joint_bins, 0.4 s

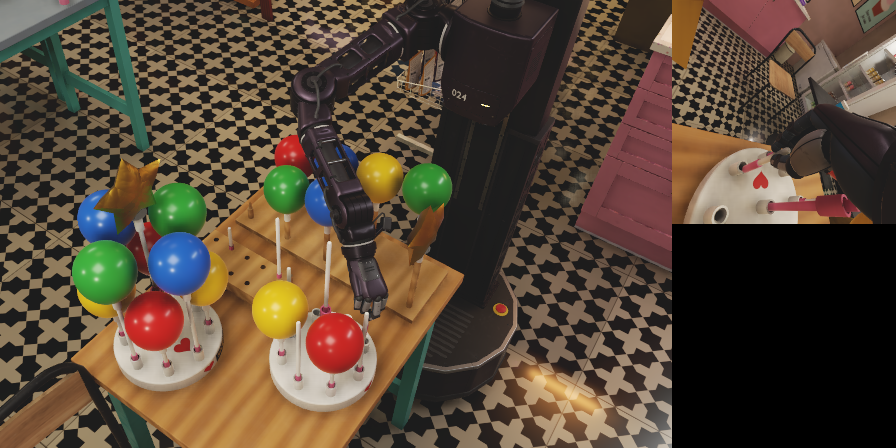R joints 81 21 -103 77 76 -32 3, 582 42 157, 14 0 -99, 50 86 7, 1, tips 13 32 104, 19 46 105, 5 46 105, -8 35 51, -18 34 46. Torso joints 691. Base. Camera 1254 356 1204, -58 -35 -74, -55 83 4

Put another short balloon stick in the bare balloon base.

127 126 128 126 127 128 128 0 128 128 128 128 128 128 128 128 128 128 128 128 128 128 128 128 128 128 128
